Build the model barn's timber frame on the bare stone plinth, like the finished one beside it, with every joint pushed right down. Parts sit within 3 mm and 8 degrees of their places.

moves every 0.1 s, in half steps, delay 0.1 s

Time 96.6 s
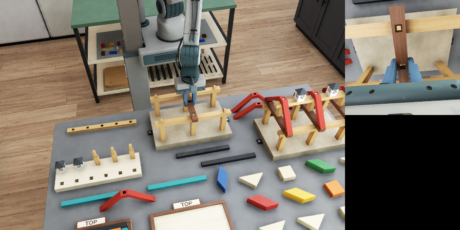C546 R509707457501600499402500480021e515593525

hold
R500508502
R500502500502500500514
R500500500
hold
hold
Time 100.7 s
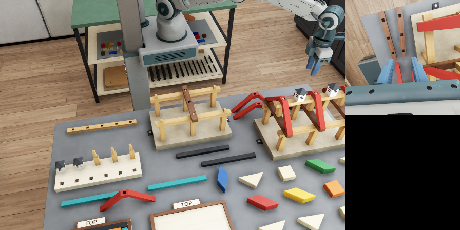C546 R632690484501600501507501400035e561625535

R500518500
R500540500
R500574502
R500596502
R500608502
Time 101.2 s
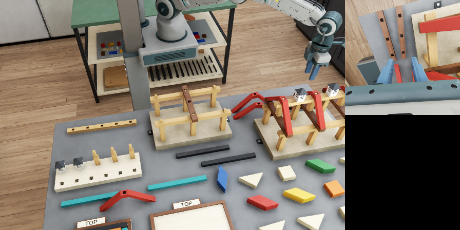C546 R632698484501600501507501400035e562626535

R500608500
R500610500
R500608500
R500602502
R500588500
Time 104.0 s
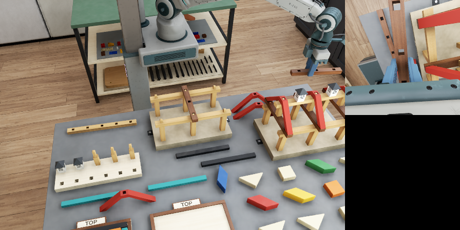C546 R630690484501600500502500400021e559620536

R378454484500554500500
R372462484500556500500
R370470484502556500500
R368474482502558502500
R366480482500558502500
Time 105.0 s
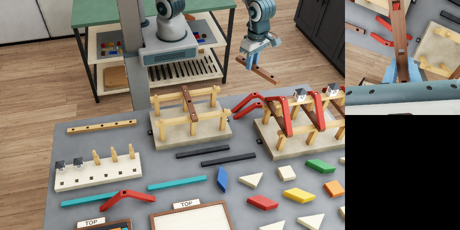C546 R565677475501600500418501442021e527585547

R400572488500544502500
R408572488500540500500
R430556492500530500500
R456536494500520500500
R480518498
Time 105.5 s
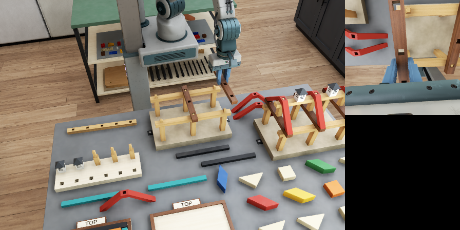C546 R541692472501600500403501476021e523585543

hold
hold
hold
R502514498
R502530498
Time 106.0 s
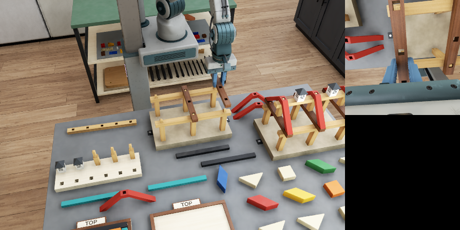C546 R538695471500600500402500480021e523585541

R500542498500502500500
R500540498
R500538500
R500534500
R500532500
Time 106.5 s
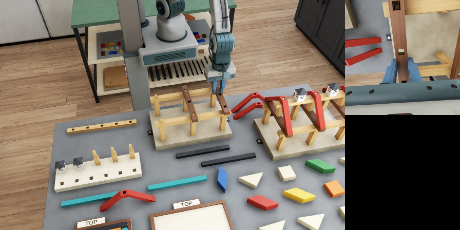C546 R538705471500600500402500481021e525589537

R500530500
hold
R500516502
hold
hold
R500508502
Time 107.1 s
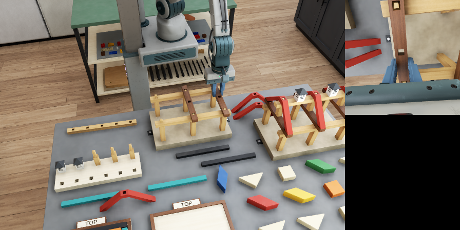C546 R538707471501600499402501481021e526591535

R500500502500500502515
hold
R502498500
hold
R500496500
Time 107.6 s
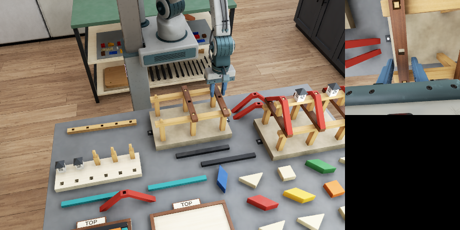C546 R539707471500600499402500481036e526591536

R500486500
R500474500
R500458498
R500452494500500500464
R504464474
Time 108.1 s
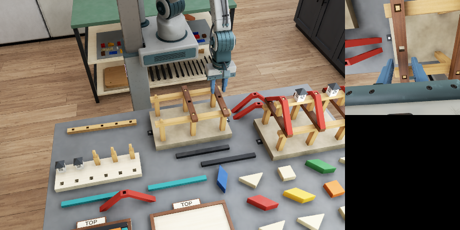C546 R539701470500600499402500481035e525589538

R510484452
R514498428
R516502420
R512502434
R508504458
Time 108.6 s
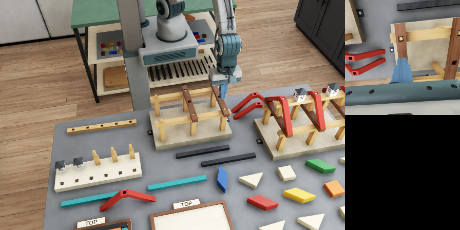C546 R542698455500600500402500481000e527594532

R504512480
R500524494
R500532500
R500532500
R502526502
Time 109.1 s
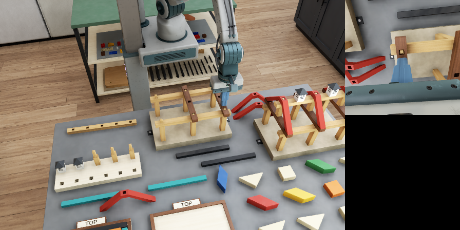C546 R542703452500600500402500481000e528599526

R500522502
R500524502502500500500
hold
hold
R500508502
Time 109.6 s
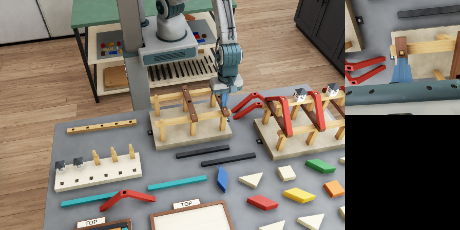C546 R542703452501600500402501481000e528600526

R502490502
R504468508500496500500
R510450520498492500536
R532462546500478500500
R556488568500464500500
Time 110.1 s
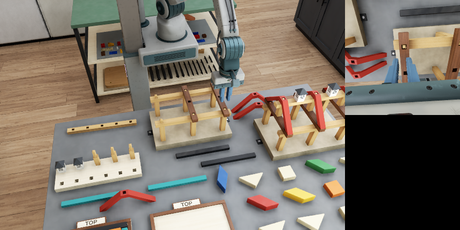C546 R544697454500600500403500477030e528597529

R580508580500452500500
R594514584500444500500
R604520582500440500500
R610524574500438500500
R614526566502438500500
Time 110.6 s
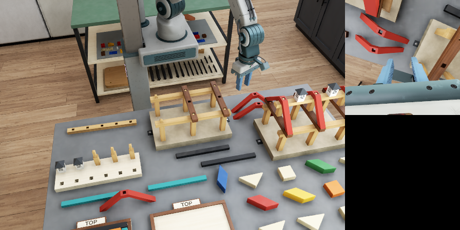C546 R566699475501600500424500435036e532591539

R618526558500438500500
R620526552500438500500
R624526548500440500500
R626526542500444500500
R626526538500448500500
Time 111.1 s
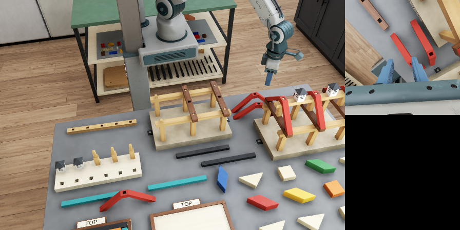C546 R597706489500600500469500405036e543598541

R626532534500450500500
R622538530500452498500
R616548524500458498500
R604552520500466498500
R576544512500476500500
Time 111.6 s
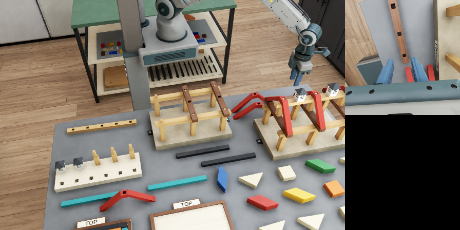C546 R628716497500600500510500401036e559617540

R550528506500486500500
R522512500500494498500
hold
hold
hold
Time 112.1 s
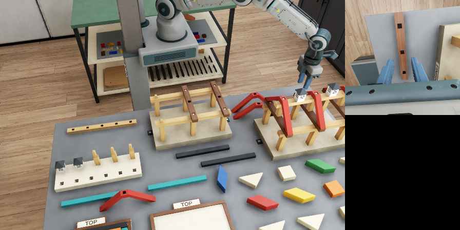C546 R637721498500600501520501402036e566630539

R500512500
R500528500
R498552500
R498570502
R498572502
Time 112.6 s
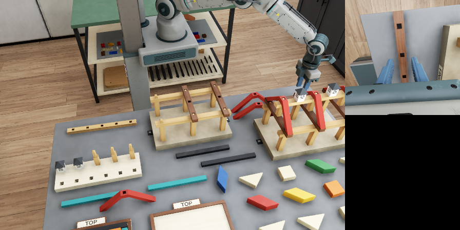C546 R637728498501600501519501402036e567632539

R500560502
R500542500
R500528500
hold
R500502500
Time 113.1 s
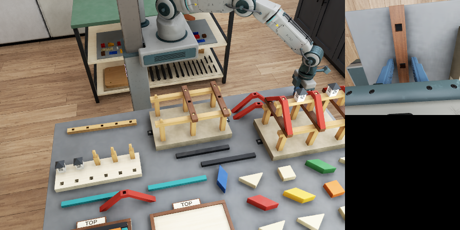C546 R637741499501600501519501402036e569641538

hold
R500500500500500500464
hold
hold
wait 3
R500484500
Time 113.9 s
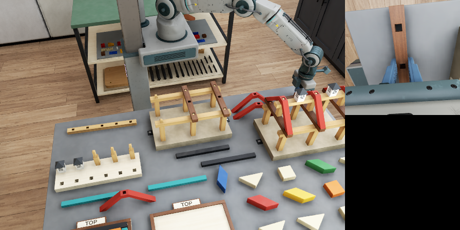C546 R637741499501600501519501402021e569641537

R500462500
R500424500
R498396500
R492378498500506500500
R480380496500512502500
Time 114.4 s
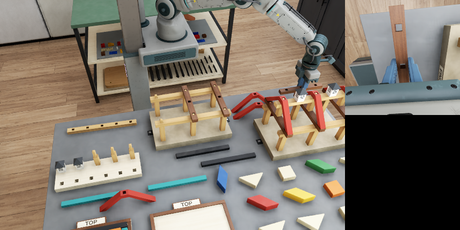C546 R637724499501600500519500402021e567632539

R454396490500530502500
R428414484500548500500
R406428480500560500500
R396430478500566500500
R394432478502568502500
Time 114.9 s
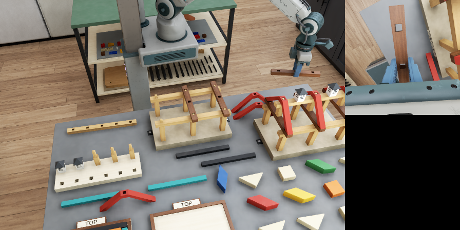C546 R620700495501600500482500402021e556610543

R394434476502568502500
R394446476500568500500
R394456478500570500500
R394464478500570500500
R396470478500568502500
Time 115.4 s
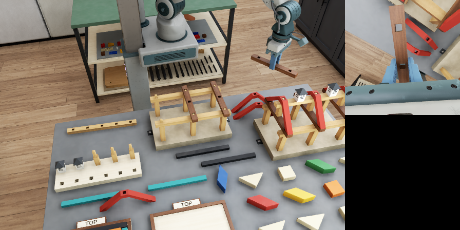C546 R593686489501600500428501430021e541592548

R398472478500564502500
R406474480500560502500
R430480484500546500500
R456488490500530500500
R480496494500514500500
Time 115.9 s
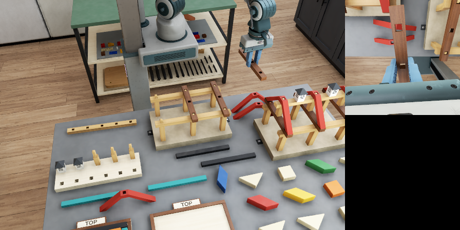C546 R571680484501600500403501474021e531584552

R492498498
hold
hold
B499500500
R502500500 B493500503
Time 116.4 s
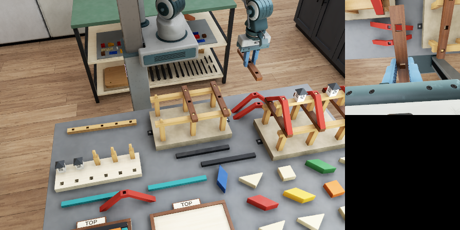C546 R569679483500600500403500478021e529583553

B481500510
B466499518
B453499525
R496498502 B444499529
B438498531
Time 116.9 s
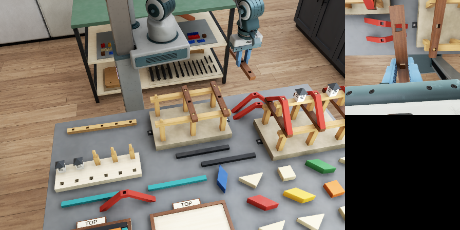C546 R560679485500600500404500472021e519583552

R500500500 B435498534
B436498533
B440498529
B448499526
B459499520
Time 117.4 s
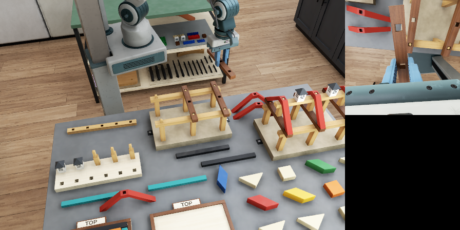C546 R539679486501600500408501461021e491583548

B472499514
B485500508
R502500500500500502500 B490500494
R502500500 B482500477
R498500498 B465501458
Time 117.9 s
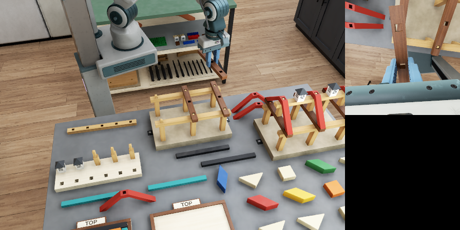C546 R531680484500600500409500459021e479583545

R490498494 B451502443
B446503437
B449503441
B459502454
B475501473
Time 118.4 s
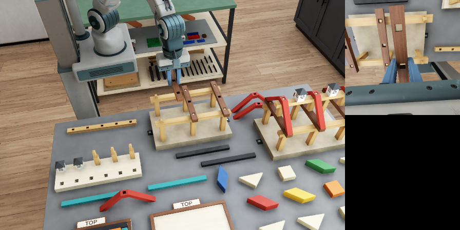C546 R490679456500600500403500478021e454583527

hold
R510500504
hold
hold
hold
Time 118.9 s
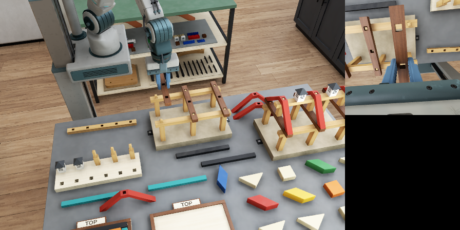C546 R485679453500600500402500480021e447583523

hold
hold
R498512500
R498526500
R498548500
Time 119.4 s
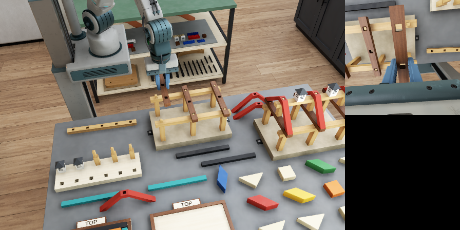C546 R484681453500600500402500480021e447584523

R498560500
R498554500
R500538500
R500518502
hold
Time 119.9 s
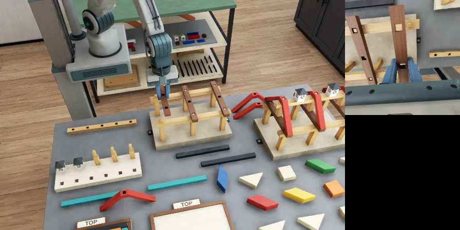C546 R484693453500600500402500480021e450587519

hold
hold
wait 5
R482510496
R468522494
R470530494
